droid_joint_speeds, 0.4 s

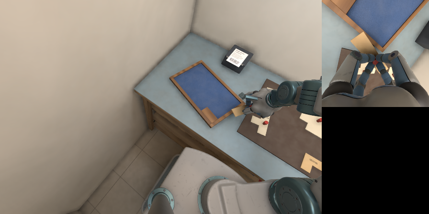R joints 50 -83 6 134 4 22 53, 478 46 98, 30 11 -95, 89 -40 23, 11, tips 0 -15 156, 15 0 156, 0 16 157, -15 0 157. Torso joints 576. Base. Camera -10 199 727, 35 25 -90, 58 -81 0

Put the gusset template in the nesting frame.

[-0.04, -0.31, 0.32, -0.20, -0.06, -0.12, -0.14, 1.00, 0.000, 0.000, 0.000, 0.000, 0.000, 0.000, 0.000, 0.000, 0.000, 0.000, 0.000, 0.000, 0.000, 0.000, 0.000, 0.000]
